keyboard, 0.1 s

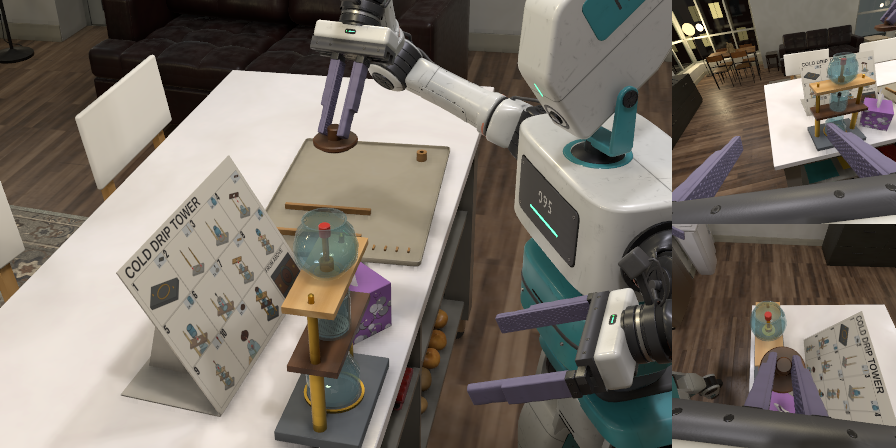R -29 616 1316, -26 80 -54, -90 1 45, 22. L 160 706 855, -84 42 34, 37 0 93, 128. Base. Camera 1055, -2 52 86, 100 4 0

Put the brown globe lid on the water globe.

R> a3 f1 s24 q3 x22
